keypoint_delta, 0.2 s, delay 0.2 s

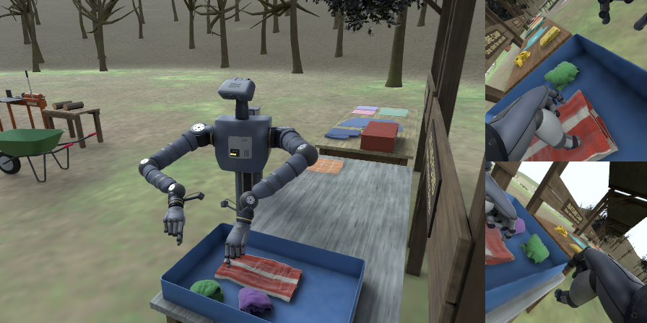R -256 699 1048, 5 88 -47, 10 -47 -88, 26, tips 15 18 125, 15 75 125, 6 43 74, -10 41 66, -22 39 60. L -47 758 1019, 0 100 -1, 45 1 89, 50, tips 15 -3 125, 15 -91 126, 7 -44 74, -10 -41 66, -21 -39 60. Base. Camera 1616, -1 34 94, 100 2 0

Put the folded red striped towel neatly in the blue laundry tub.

R500500500501498496500502504t500499500i500500500m500500500r500500500l500500499 L519485493499500473514498509t500486500i500514500m500500500r500500500l500500500 B500500500
